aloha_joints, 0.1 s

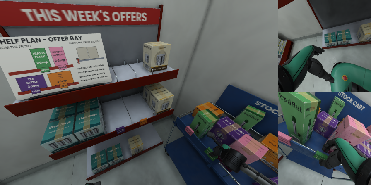R joints -37 57 1 118 3 -65 111, 317 -438 817, 19 8 -98, 40 -92 0, 34, tips 15 22 125, 24 71 125, 7 71 125, -10 40 66, -21 39 60. L joints -32 38 -30 98 -20 -44 113, 165 257 626, -4 -31 -95, -66 -71 26, 96, tips 15 12 123, 21 -106 124, 4 -106 125, -12 -107 122, -28 -104 102. Torso joints 357. Base. Head 0 36. Camera 101 0 1428, 79 0 -61, 0 -100 0
[-0.566, 0.667, -0.521, 1.708, -0.346, -0.762, 1.966, 1.00, 0.015, 0.012, 0.123, 0.021, -0.106, 0.124, 0.004, -0.106, 0.125, -0.012, -0.107, 0.122, -0.028, -0.104, 0.102, -0.648, 0.988, 0.020, 2.051, 0.056, -1.133, 1.933, 0.35, 0.015, 0.022, 0.125, 0.024, 0.071, 0.125, 0.007, 0.071, 0.125, -0.010, 0.040, 0.066, -0.021, 0.039, 0.060, 0.357, 0.000, 0.000, 0.000, 0.001, 0.627]

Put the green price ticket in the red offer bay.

[-0.568, 0.669, -0.520, 1.712, -0.344, -0.764, 1.966, 1.00, 0.015, 0.012, 0.123, 0.021, -0.106, 0.124, 0.004, -0.106, 0.125, -0.012, -0.107, 0.122, -0.028, -0.104, 0.102, -0.613, 0.970, -0.024, 2.015, 0.031, -1.115, 1.940, 0.35, 0.015, 0.023, 0.125, 0.024, 0.071, 0.125, 0.007, 0.071, 0.125, -0.010, 0.040, 0.066, -0.021, 0.039, 0.060, 0.356, 0.000, 0.000, 0.000, 0.002, 0.627]
